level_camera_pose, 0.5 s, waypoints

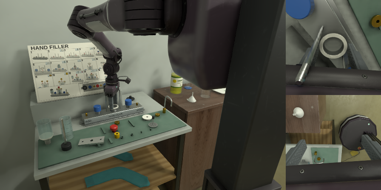R 428 169 1003, 0 100 -1, 54 -1 -84, 110. L -161 459 956, 0 100 0, -19 0 -98, 55. Camera 531, 0 39 92, 100 -1 0
R607542501500600499554499416110 L460615489500600500481500402055

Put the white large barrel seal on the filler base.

L460616489500600500481500402050
